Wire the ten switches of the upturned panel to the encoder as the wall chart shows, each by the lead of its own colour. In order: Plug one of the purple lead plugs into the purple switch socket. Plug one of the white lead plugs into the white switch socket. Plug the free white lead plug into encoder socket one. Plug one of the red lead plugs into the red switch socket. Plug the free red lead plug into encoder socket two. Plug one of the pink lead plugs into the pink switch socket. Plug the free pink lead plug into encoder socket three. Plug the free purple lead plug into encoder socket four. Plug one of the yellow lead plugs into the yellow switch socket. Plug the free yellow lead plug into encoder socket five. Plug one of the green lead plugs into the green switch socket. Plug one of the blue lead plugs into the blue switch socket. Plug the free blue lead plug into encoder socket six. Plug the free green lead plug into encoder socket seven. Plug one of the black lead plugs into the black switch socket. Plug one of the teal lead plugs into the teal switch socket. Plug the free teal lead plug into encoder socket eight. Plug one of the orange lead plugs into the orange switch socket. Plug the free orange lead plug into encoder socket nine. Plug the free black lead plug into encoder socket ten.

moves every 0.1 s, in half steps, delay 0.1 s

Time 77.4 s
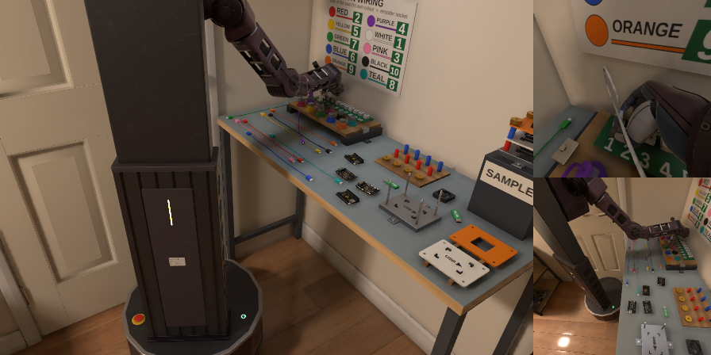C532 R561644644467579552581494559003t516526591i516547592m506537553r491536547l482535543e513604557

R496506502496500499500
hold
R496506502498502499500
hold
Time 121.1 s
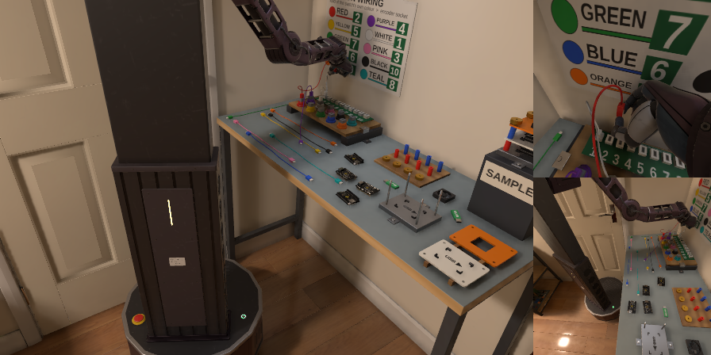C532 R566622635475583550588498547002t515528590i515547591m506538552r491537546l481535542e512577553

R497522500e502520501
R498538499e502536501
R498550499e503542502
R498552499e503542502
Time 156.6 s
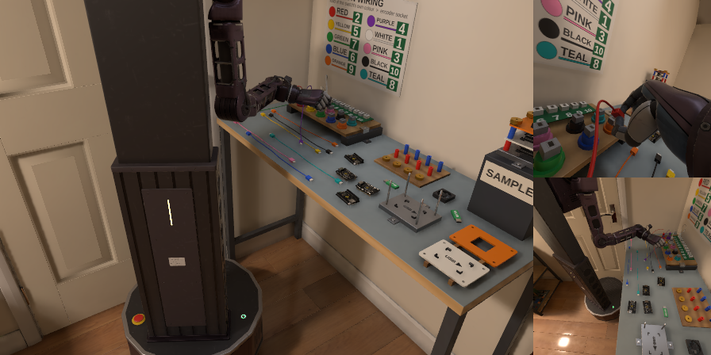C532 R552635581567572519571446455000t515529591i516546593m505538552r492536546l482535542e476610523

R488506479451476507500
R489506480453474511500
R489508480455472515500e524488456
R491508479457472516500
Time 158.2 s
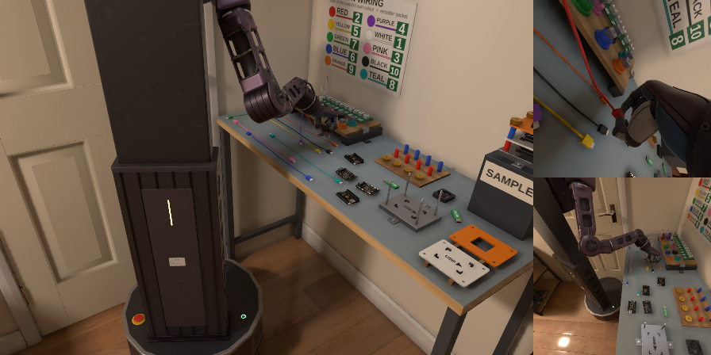C532 R552650554522594473587493549000t514529591i516546593m505538552r492536546l482535542e498595492

hold
hold
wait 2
Rt504519488i505480483
R498500503
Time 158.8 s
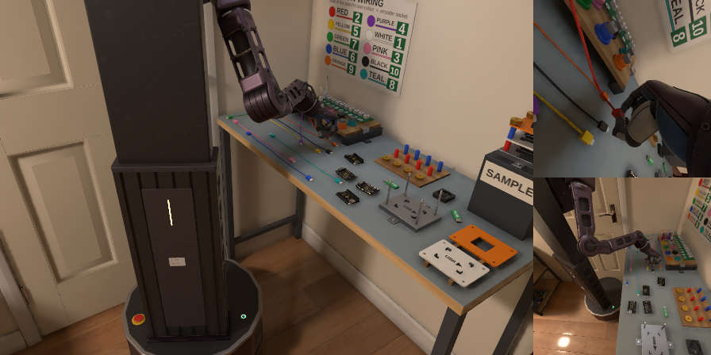C532 R553650553522594473587493549000t514529591i516546594m505538552r492536546l482535542e498595491

hold
hold
hold
R500498500500488497500
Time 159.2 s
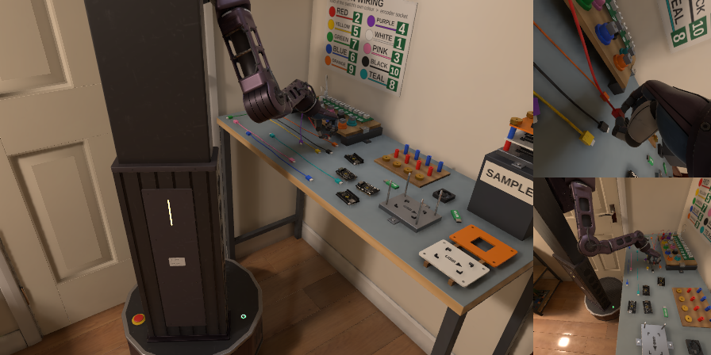C532 R553650553522594473587493549000t514529591i515546593m505538552r492536546l482535542e498595491

R501498498498478496500
R502500494499470494500
R502500494499470494500
R502500494499472494500
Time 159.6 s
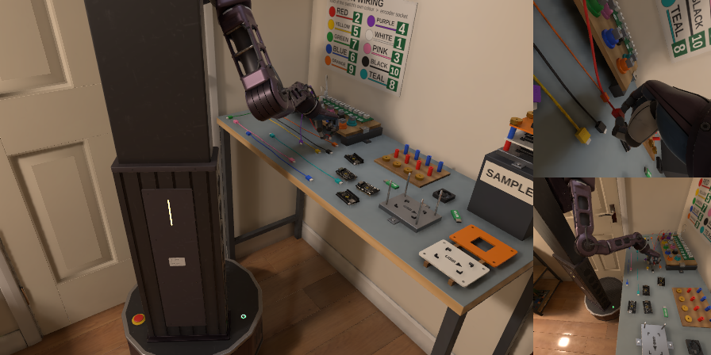C532 R553650552529593476578491562000t514529591i515546593m505538552r492536546l482535542e500592488

R500500497498478496500
R498500499500488497500
R499500502
R497502508502506497500
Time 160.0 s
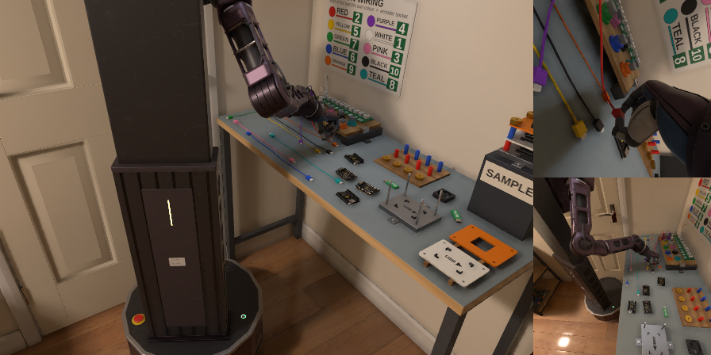C532 R554650552534592480569490571000t514529591i515546593m505538552r492536546l482535542e502588484

R495504514506514492500
R492508521509524487500e457546533
R490514527512532484500e458550546
R489522534514536480500e468546556
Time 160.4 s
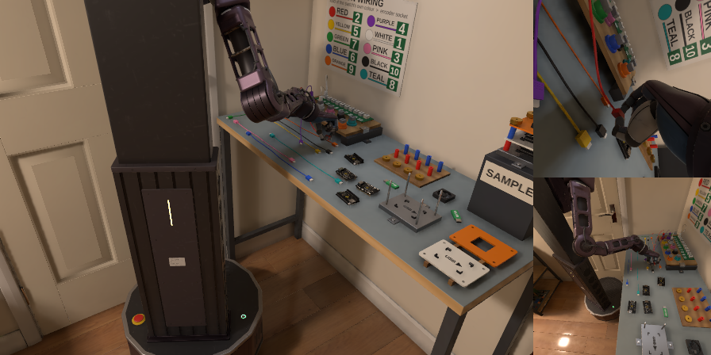C532 R553652554537591480576483562000t514529591i515545593m505538552r492536546l482535542e497593487

R489524534514538480500e480538559
R489526534512536479500e493534561
R491524530511534481500e491532562
R492520526510528483500e483528559
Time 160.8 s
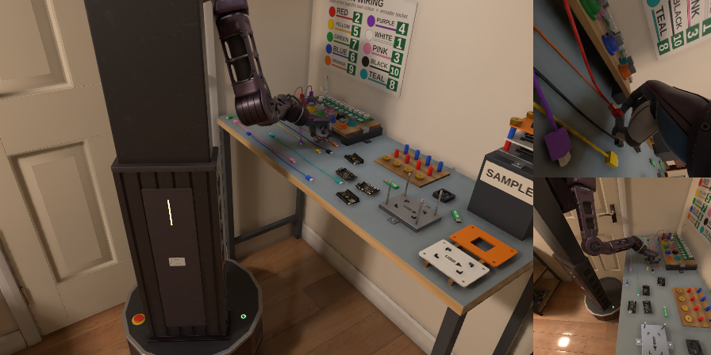C532 R552657561544587478586467539000t514529591i515545593m505538552r492536546l482535542e492601499

R491518520509522487500
R492514514506516492500
R496510509503510495500t503515492i504484488
Rt501505498i501494497
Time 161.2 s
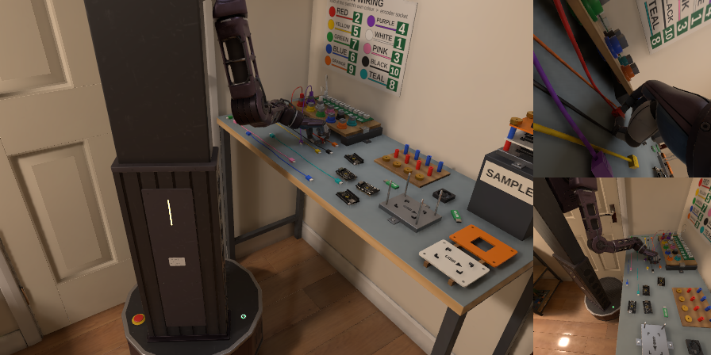C532 R551660564547585476587458524000t514529591i515545593m505538552r492536546l482535542e488606509

Rt500499500i500501500
Rt501496500i500503500
Rt500494500i499505500
Rt500488501i499512498m500499504r500499503l500499503
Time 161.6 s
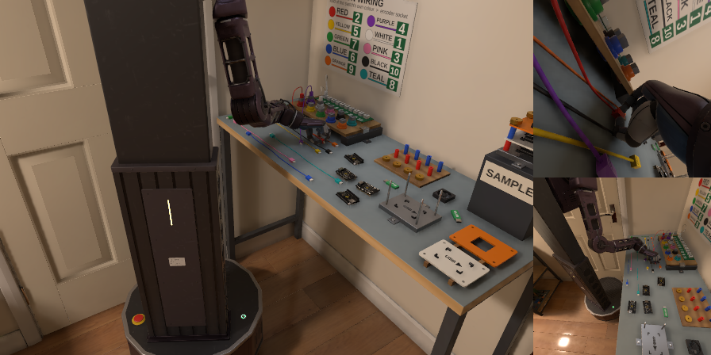C532 R551660565548584476587457523002t514528590i515548594m505538552r492536546l482535542e488606510

Rt500487501m500499505
Rt501489500i500506498m500500505r500498506l501498505
R496504499t501491500i500500499m500500505r500499503l500499502
R496498499t502492500m500500505r500498503
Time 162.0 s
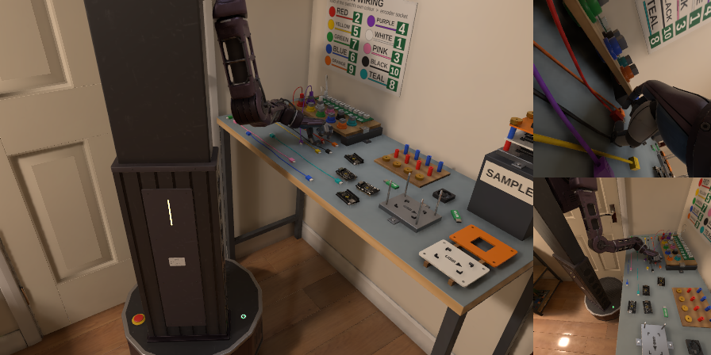C532 R551660565548585476587457523013t513522589i514558592m505537557r492535551l482533546e488606510

R497490498498500499500r500499503l500500501
R497484498490500503500
R496480502477500508500t502499501m500500501
R492482511461500514500t501504501m500500501r500500501l501500501e502508531
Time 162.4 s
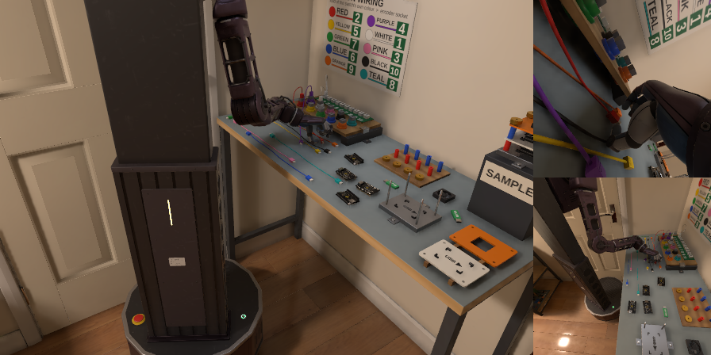C532 R550657564546584472588460525019t515515590i514557591m505537562r492533554l482533548e488606510

R486488517446498521500t500507500r500500501l500500501e483516559
R487494515441498524500t499506500l500500501e470520574
R493498510441498524500l500500502e464516582
R497502505452498520500e469512571
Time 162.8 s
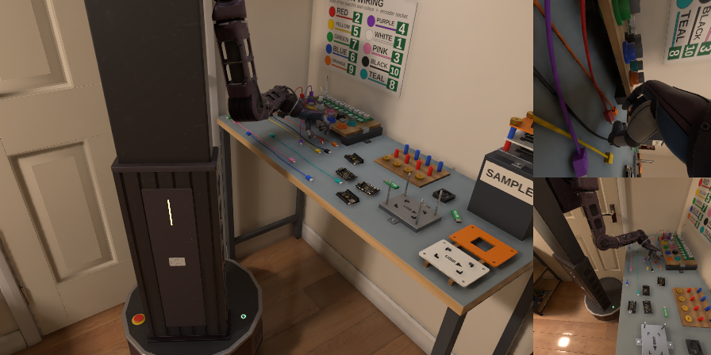C532 R548655566535575444592484536013t515521590i514557591m505537562r492533555l482533549e486609519

R496502502465498515500e479506554
R497500500481500506500
R498500499493500503500
hold
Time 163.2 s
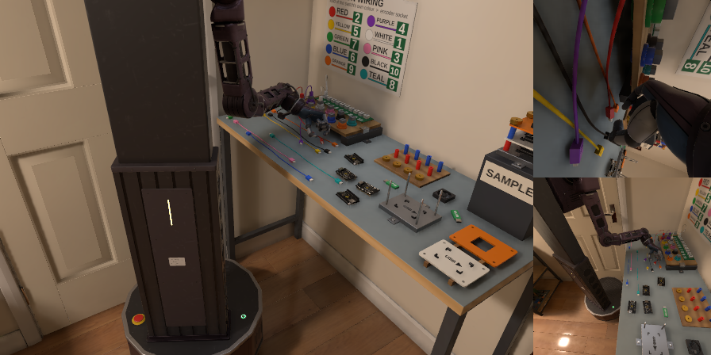C532 R548655566529564429592500538012t514522591i514557591m505537562r492533555l482533550e481610530

hold
hold
hold
hold
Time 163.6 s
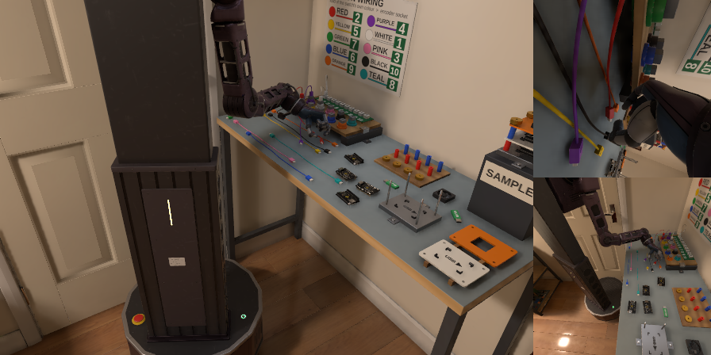C532 R548655566529564429592500538012t514522591i514557591m505537562r492533555l482533550e481610530

R500498500
R501498498
hold
hold
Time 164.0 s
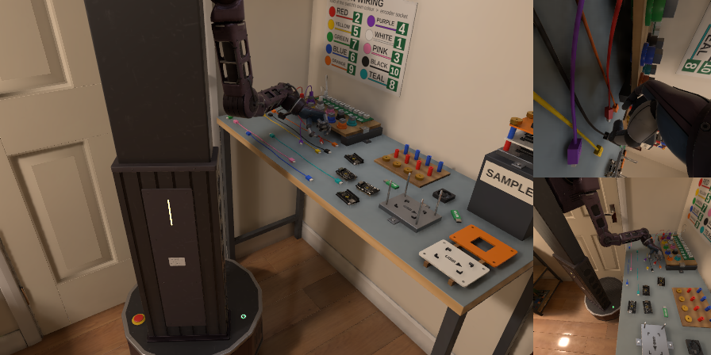C532 R548655566529564429592500538012t514522591i514557591m505537562r492533555l482533550e481610530

hold
hold
hold
hold
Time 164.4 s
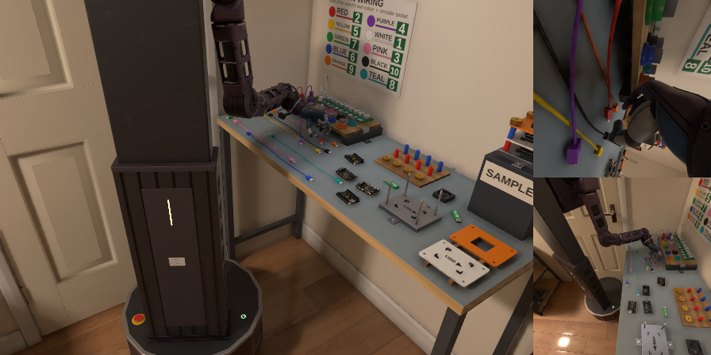C532 R548655566529564429592500538012t514522591i514557591m505537562r492533555l482533550e481610530

hold
hold
hold
hold
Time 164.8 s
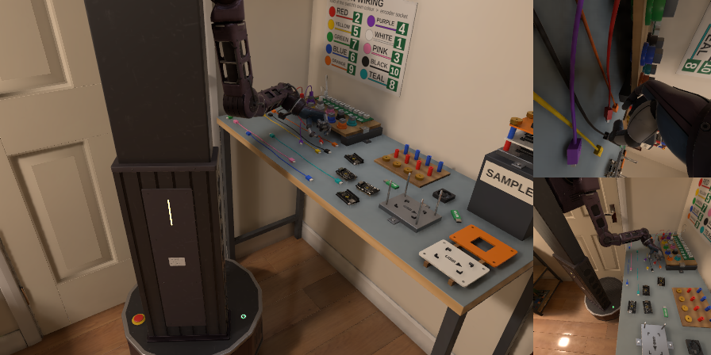C532 R548655566529564429592500538012t514522591i514557591m505537562r492533555l482533550e481610530

hold
hold
hold
hold
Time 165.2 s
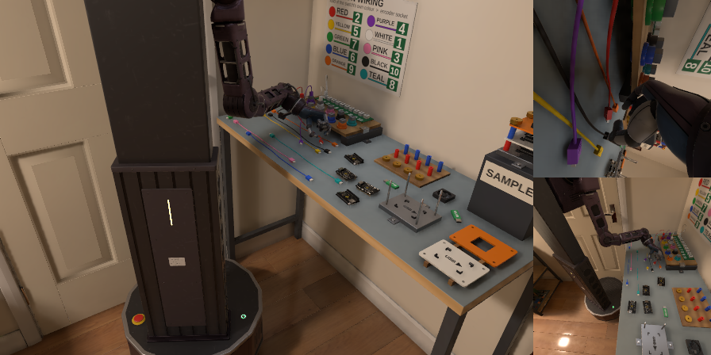C532 R548655566529564429592500538012t514522591i514557591m505537562r492533555l482533550e481610530

hold
hold
R497500500500502500500
R500506497503512500500e492500521
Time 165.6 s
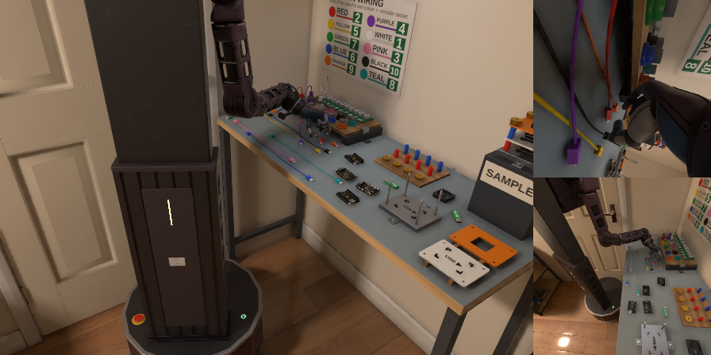C532 R548655566529564429592500538012t514522591i514557591m505537562r492533555l482533550e481610530

R503512495504522501500e489500536
R502516497504520501500e491500537
R500518497503514500500e494498530
R498518499e492498521
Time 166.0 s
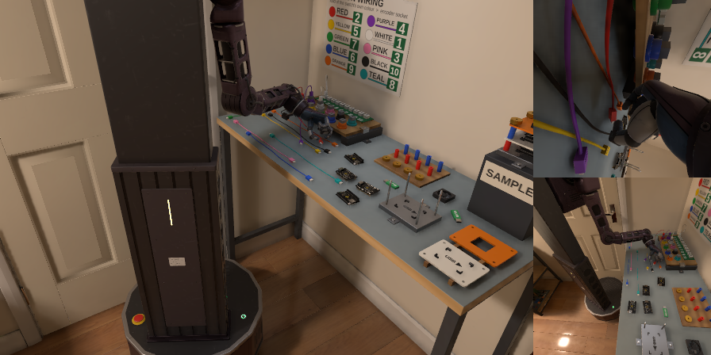C532 R549658565520566428596500527012t514522591i514557591m505537562r492533555l482533550e480610536

R498516499502502501500e493500517
R497512500e494500513
R497508500500500500500e495500511
Re497500508
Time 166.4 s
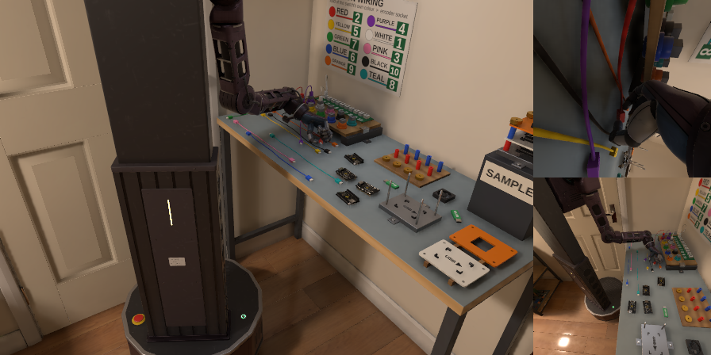C532 R549661565519567428597500525012t514522591i514557591m505537562r492533555l482533550e478610539

hold
hold
R500500500t500503500i500495500
hold
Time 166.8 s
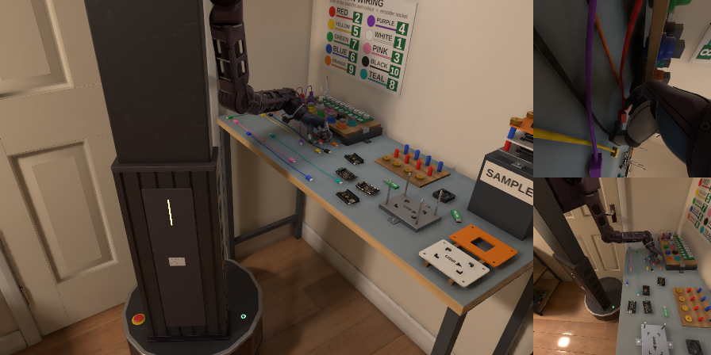C532 R549661565519567428597500525012t514522591i514557591m505537562r492533555l482533550e477610540

Rt500503500i501495500
Rt500503500i500495500
Ri500495500
Rt500503500i500495500
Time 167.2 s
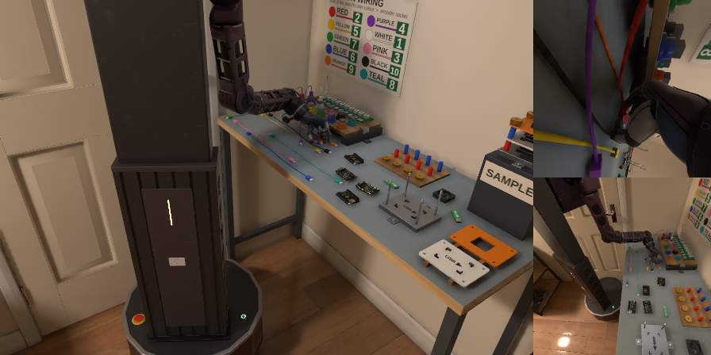C532 R549661565519567428597500525005t514526591i515551592m505537562r492533555l482533550e478610540

Ri501495500
Rt500503500i501495500
Rt501502498i501496498
Rt501510494i502489493m500500498r500501498l500500498
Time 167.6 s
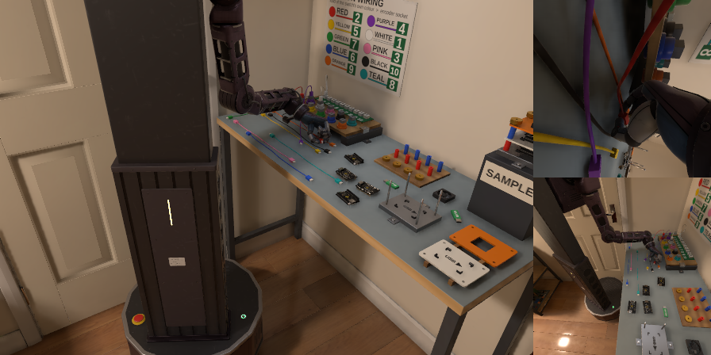C532 R549661565519567428597500525002t514528591i516547593m505537562r492533555l482533550e478610540

Rt503517490i504483488m500500497r500500497l501500498
Rt502513493i503486491
Rt503514493m500500497r500500498l501501498
Rt503510496i502491495m500500497r500500498l501500498
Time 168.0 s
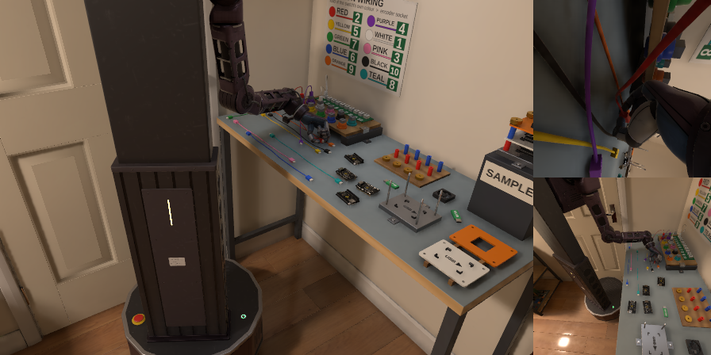C532 R549661565519567428597500525000t513529589i516545591m505537559r492533553l483533548e478610540

Rt502508497i501493496r500500498
Ri501492496m500500497r500500498l500500498
Rr500500498l500500498
hold
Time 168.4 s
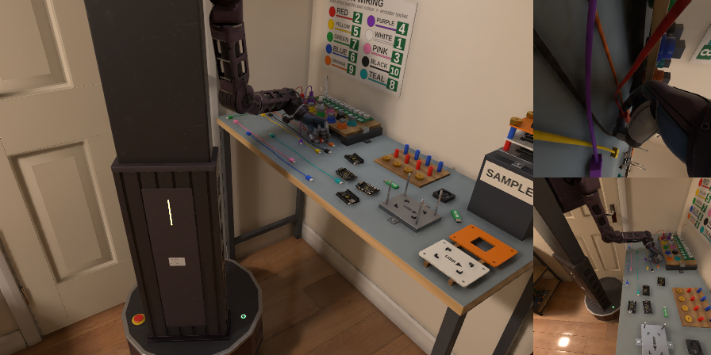C532 R549661565519567428597500525000t513529590i517545591m505537556r492534550l483533546e478610540

Rt502509496i499491495m500500498r500501498l500500498
Rt503511495i499490494
Rt503513494i499489493m500501498l500501499
Rt504515492i501486491r500501499
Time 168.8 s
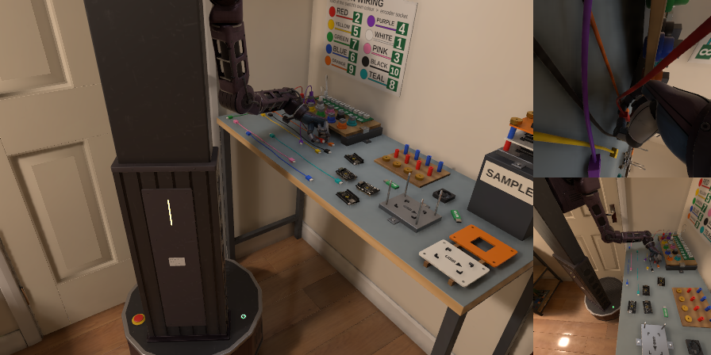C532 R549661565519567428597499525000t512529590i517545592m505537554r492534548l482533544e478610540

Rt503511495i502489494m500501499l500501499
hold
Rt504513493i502488492r499501499l500501499
Rt504515492i503486490
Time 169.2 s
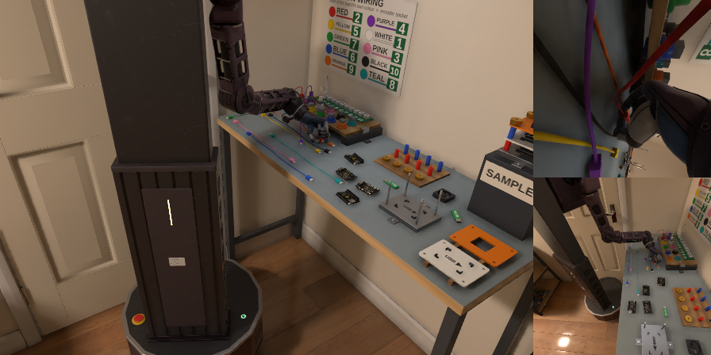C532 R549661565519567428597500525000t512529590i516544592m505538553r492535548l482534543e478610540

Rt504517491i503484489
Rt505519489i504483487
Rt504517491i503485489
Rt505516491i503485490
